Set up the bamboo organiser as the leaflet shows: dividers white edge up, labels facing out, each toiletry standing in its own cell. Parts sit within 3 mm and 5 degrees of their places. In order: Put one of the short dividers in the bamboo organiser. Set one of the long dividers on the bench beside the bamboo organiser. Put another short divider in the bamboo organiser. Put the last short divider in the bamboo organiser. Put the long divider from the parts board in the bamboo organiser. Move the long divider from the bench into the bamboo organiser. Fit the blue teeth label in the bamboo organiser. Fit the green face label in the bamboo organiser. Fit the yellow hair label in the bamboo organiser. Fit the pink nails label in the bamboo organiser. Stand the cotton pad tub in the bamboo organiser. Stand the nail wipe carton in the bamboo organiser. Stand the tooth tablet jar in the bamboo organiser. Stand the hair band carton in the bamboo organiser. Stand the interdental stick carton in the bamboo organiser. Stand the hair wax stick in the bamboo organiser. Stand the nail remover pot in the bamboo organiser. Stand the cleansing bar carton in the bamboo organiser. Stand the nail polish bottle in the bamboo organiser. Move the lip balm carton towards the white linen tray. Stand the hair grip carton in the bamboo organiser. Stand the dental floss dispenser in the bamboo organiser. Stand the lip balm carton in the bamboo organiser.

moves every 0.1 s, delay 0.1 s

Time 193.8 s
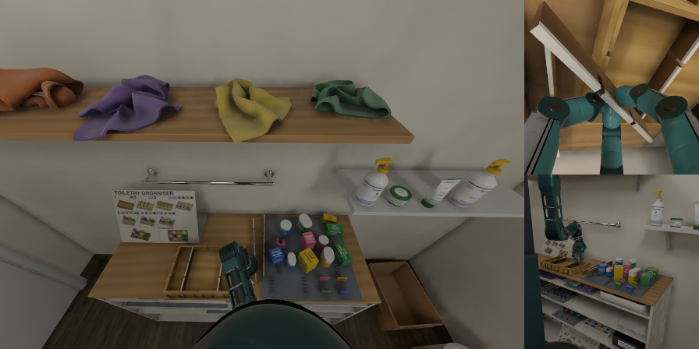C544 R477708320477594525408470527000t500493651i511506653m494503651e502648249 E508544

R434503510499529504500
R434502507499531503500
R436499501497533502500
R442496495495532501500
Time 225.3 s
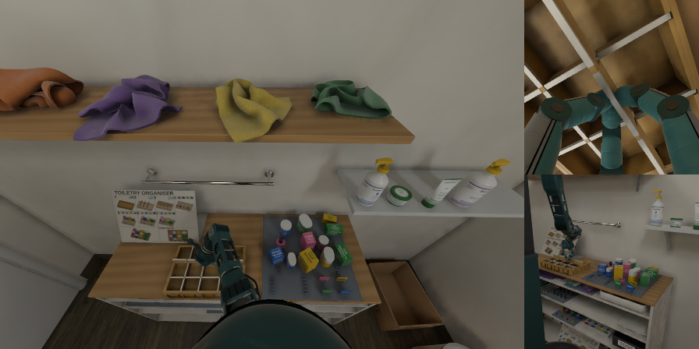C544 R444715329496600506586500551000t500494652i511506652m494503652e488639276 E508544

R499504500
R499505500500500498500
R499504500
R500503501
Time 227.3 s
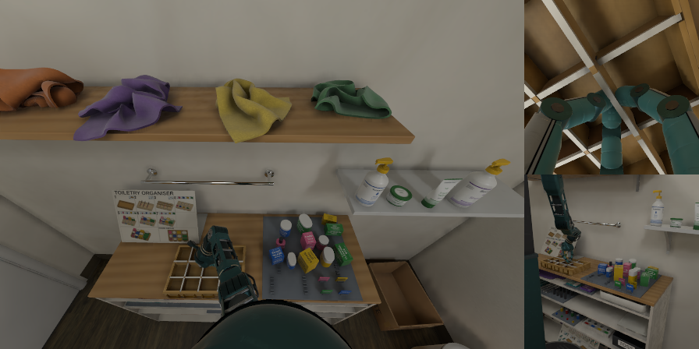C544 R444720329498600506586498551000t500494652i511506652m494503652e487638279 E508544

R500507500
hold
hold
hold
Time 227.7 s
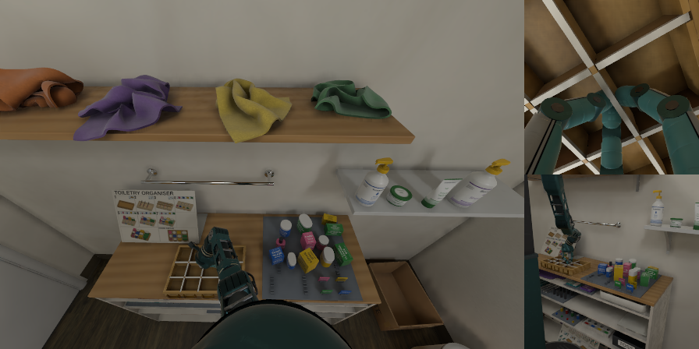C544 R444722329498600506586498551000t500494652i511506652m494503652e486637280 E508544

Rt500493499i506503500m494503500
hold
Rt500492500
Rt500490502i506504500m494504500
Ri502501500m492504501
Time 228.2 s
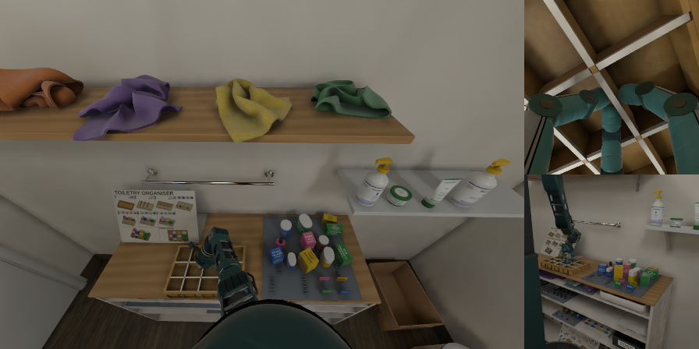C544 R444722329498600506586498551011t500488651i515509652m490506651e486637280 E508544

hold
Rm496502501
hold
hold
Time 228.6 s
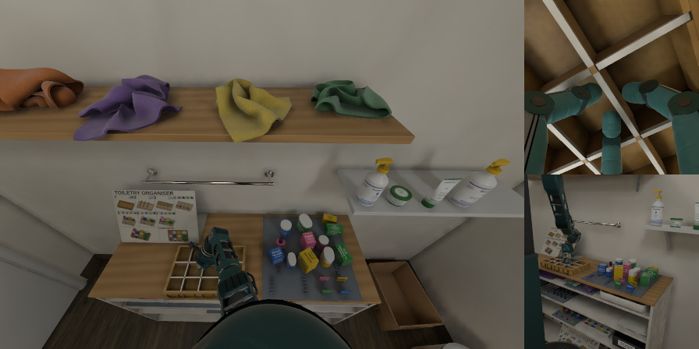C544 R444722329498600506586498551023t500480653i518510652m483510652e486637280 E508544

R500489500
R500479500
R500484500
R501495499
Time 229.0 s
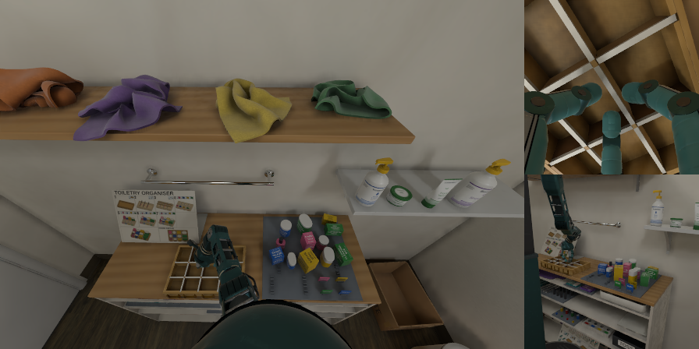C544 R444717329498600507586498551023t500480653i518510652m483510652e487638278 E508544

hold
hold
R506498499500501499500t500501499i498499500m501499500
R514496497501501499500t500504498i496498498m504498498
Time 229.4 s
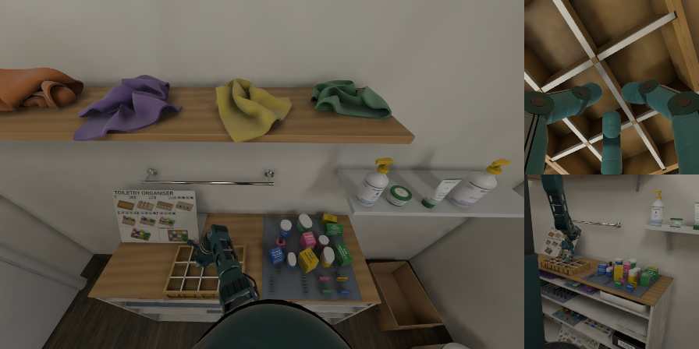C544 R444716328498600506586498551023t500480653i518510652m483510652e488639277 E508544

R530493493502502498500t500501500i499499500m501499500
R544491490502503496500t500504499i496498498m504498498
R554491487502504495500t500508497i491495496m509495496
R560491486503504495500t500499501i501500501m499501501
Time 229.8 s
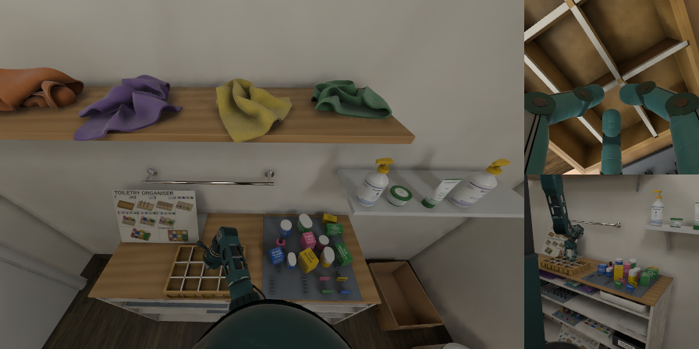C544 R459713325503600509588493548016t500484652i514508651m486508651e494643269 E508544

R562493486503504495500
R561496486503504494500
R561497486503504494500
R562498486503504494500t500499500
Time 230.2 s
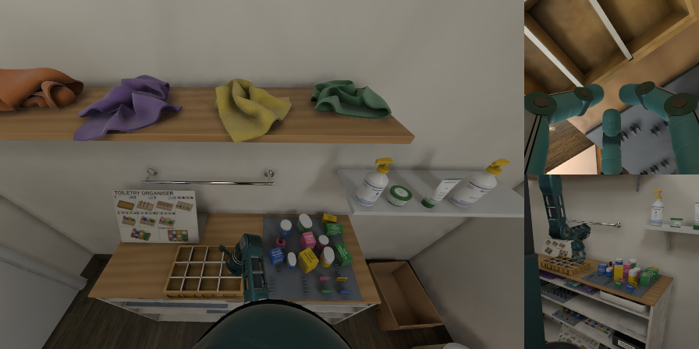C544 R486710319510599514590485542019t500482653i515509652m485509652e503648255 E508544

R562499486503504494500
R563500486503504495500
R563501487503504495500
R562501488502503495500
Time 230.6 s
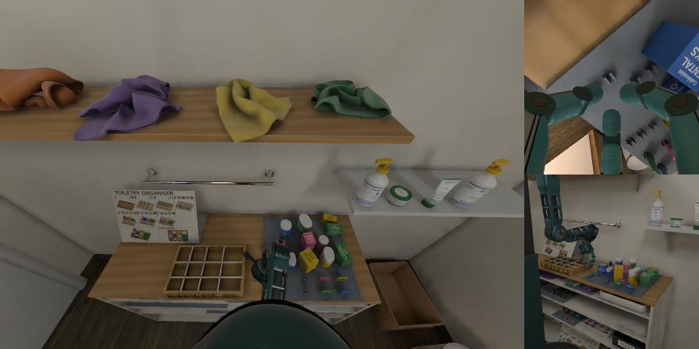C544 R510709314516597517591478536020t500482653i516509652m484509652e506649245 E508544

R562501488502503495500
R563502489502503495500
R564503491501502495500
R564502493500501496500
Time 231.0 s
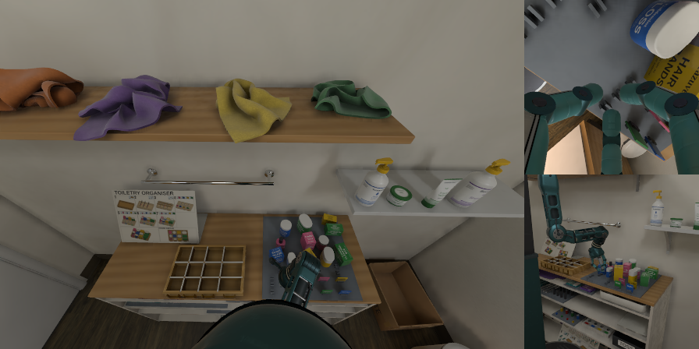C544 R541710308524595520591471530020t500482653i516509652m484509652e508649245 E508544

R564502493500500497500
R564502494499499497500
R564501494497498498500
R564499493495495500500
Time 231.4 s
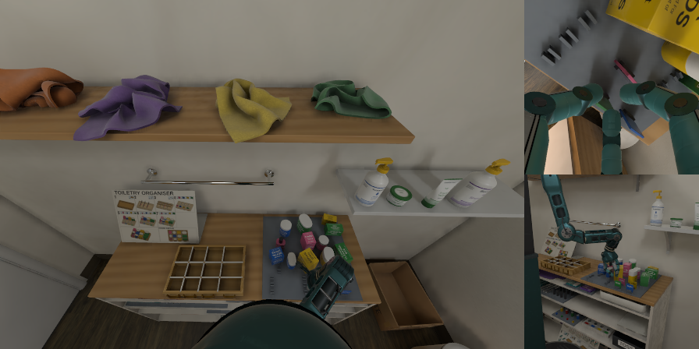C544 R568711305527594520589468531020t500482653i516509652m484509652e518647253 E508544

R559495488493492502500
R551493485492491503500
R531499489494493502500
R511506495
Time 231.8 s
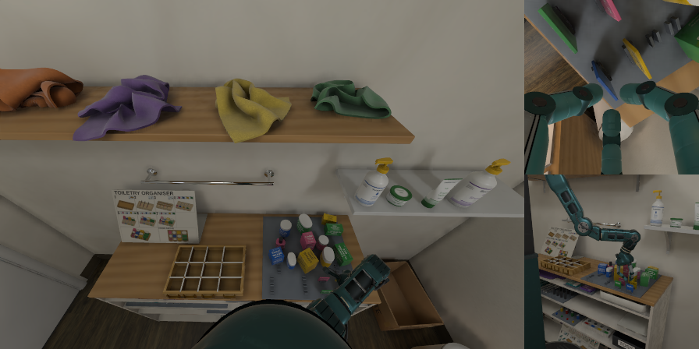C544 R592709299521597514586475544020t500482653i516509652m484509652e538639263 E508544

R500506498
hold
hold
hold
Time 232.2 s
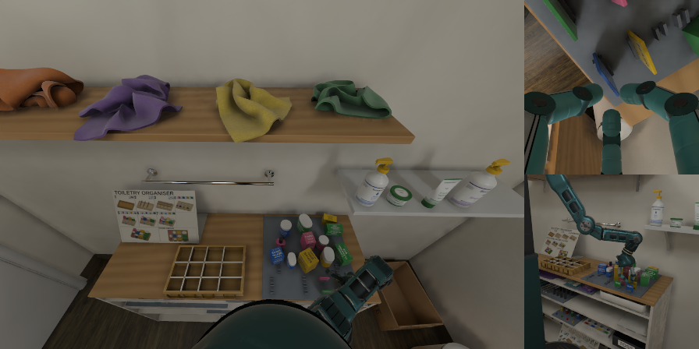C544 R593711299521597513585475546020t500482653i516509652m484509652e542637264 E508544

hold
hold
R500508500
R500516500
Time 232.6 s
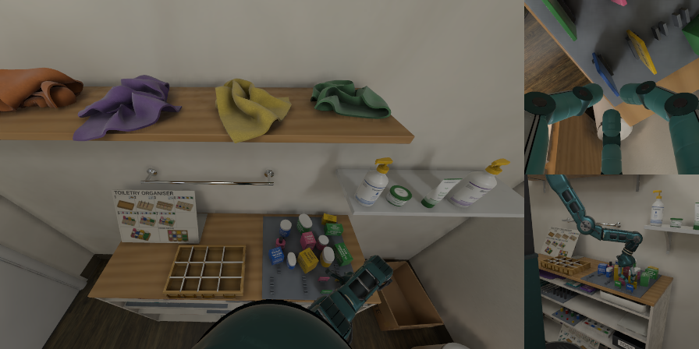C544 R593712299521597512586475546020t500482653i516509652m484509652e541637264 E508544

R500518500
R501517500
R501510500
R500503500
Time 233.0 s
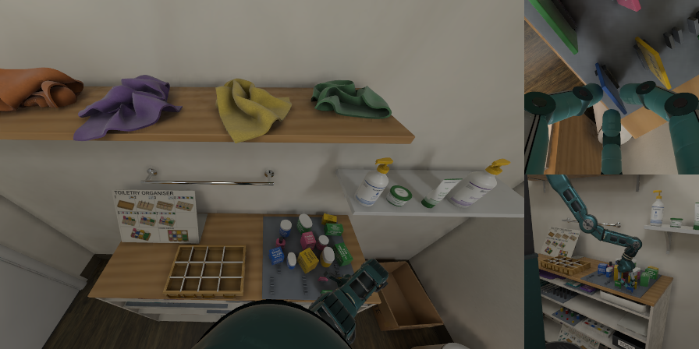C544 R593719299521597512586475546020t500482653i516509652m484509652e544635266 E508544

hold
hold
Rt500505500i496498500m504498500
hold
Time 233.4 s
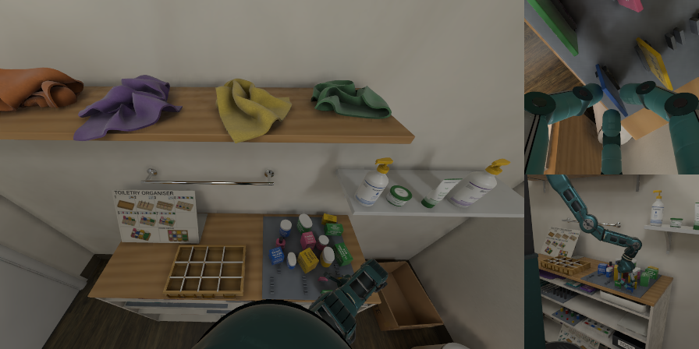C544 R593720299521597512586475546020t500482653i516509652m484509652e545635266 E508544

Rt500505500i496497500m504498500
Rt500505500i495497500m504498500
Rt500505500m504498500
Rt500506500i498499500m504498500
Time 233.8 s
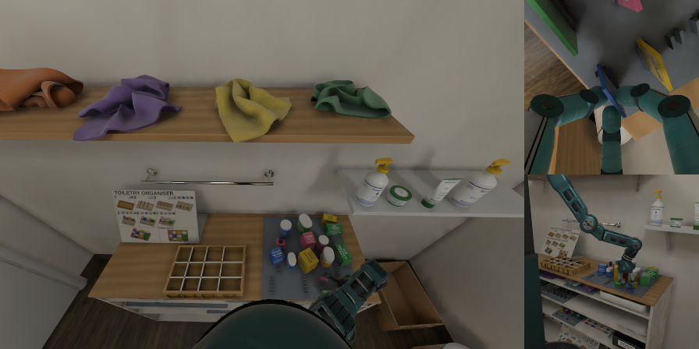C544 R593720299521597512586475546010t500487653i511507653m488507652e544635266 E508544

Rt500500499i500500499m505497499
Rt500499499m505497500
Rm505497500
Rt500504498i494497497m504498497
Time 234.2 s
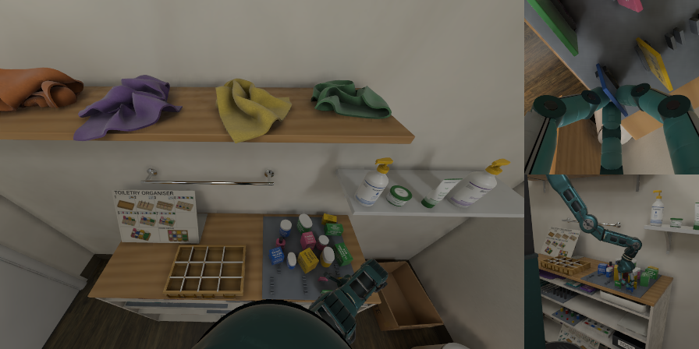C544 R593720299521597512586475546006t500489652i512507653m492504653e544635266 E508544

Rt500512494i484491491m513492490
Rt500519489i475486483m521488482
R500499500t500520488i473484480m524486480
R500496500
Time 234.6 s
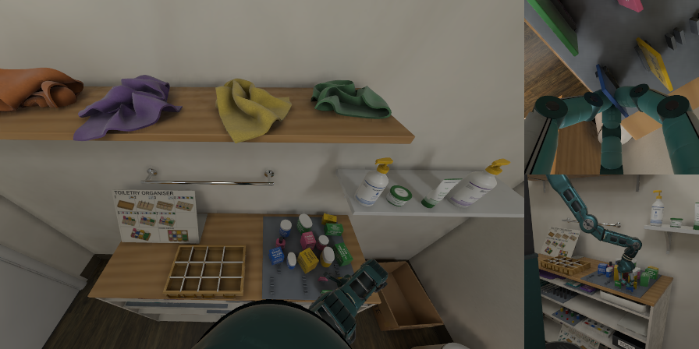C544 R593720299521597512586475546000t500493651i510506652m494503651e544635266 E508544

R500492500
R500486500
R491484504501503500500
R475487509503506498500
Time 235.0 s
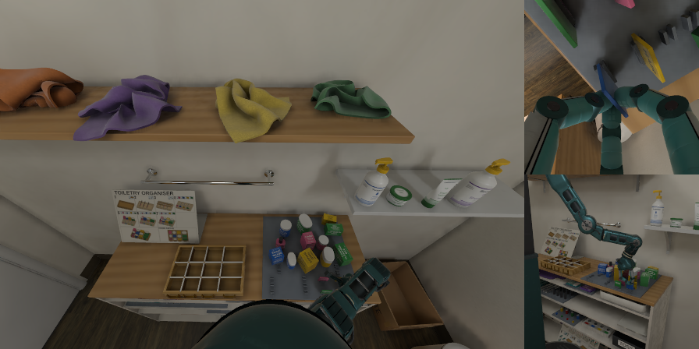C544 R593715299521597513586475545000t500493651i510506652m494503651e543636265 E508544

R457492512505508497500
R443496512505508498500
R434498510504507499500
R432499506503505499500
